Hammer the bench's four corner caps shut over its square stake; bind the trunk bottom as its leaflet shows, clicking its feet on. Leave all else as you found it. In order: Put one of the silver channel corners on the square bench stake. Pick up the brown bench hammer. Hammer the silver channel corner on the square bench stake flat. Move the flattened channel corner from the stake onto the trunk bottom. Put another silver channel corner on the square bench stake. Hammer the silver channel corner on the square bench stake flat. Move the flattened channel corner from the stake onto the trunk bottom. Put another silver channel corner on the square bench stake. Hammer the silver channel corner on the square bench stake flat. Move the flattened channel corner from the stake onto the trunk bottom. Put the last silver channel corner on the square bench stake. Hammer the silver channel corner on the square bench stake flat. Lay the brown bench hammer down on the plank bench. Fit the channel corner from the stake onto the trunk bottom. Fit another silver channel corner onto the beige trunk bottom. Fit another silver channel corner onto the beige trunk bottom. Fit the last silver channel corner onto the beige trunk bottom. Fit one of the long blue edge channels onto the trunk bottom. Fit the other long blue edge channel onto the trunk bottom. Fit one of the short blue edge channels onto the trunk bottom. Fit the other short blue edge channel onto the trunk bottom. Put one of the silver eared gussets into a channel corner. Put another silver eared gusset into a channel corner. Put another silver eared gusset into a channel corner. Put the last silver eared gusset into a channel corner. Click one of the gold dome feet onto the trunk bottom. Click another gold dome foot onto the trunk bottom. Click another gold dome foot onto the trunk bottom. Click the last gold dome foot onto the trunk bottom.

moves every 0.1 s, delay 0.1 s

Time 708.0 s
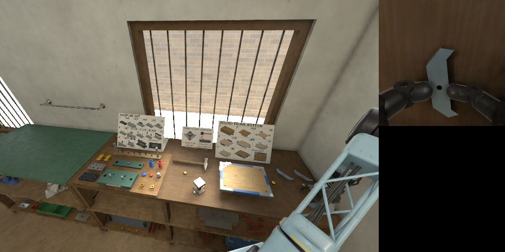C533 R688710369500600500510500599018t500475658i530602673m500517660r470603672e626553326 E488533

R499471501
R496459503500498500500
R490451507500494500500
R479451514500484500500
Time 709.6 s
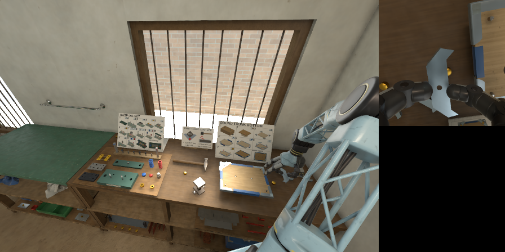C533 R642681399500600500405500531018t500475658i530600674m500517659r470600674e605534322 E488533

R458500528501465500500
R455502530501466501500
R456505529500468501500
R461511526500474500500
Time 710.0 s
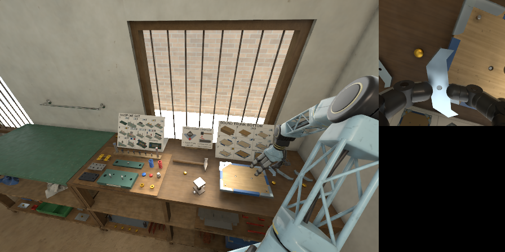C533 R624681410500600500402500481018t500475658i530600674m500517659r470600674e603535326 E488533

R470516520501480500500
R483521511501488500500
R494521504m500494498
R499514500500499501500
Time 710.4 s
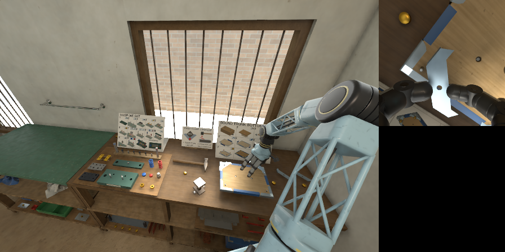C533 R611688419500600500413500452018t500475658i530600674m500516659r470600674e604541334 E488533

R500505500
hold
hold
hold
hold
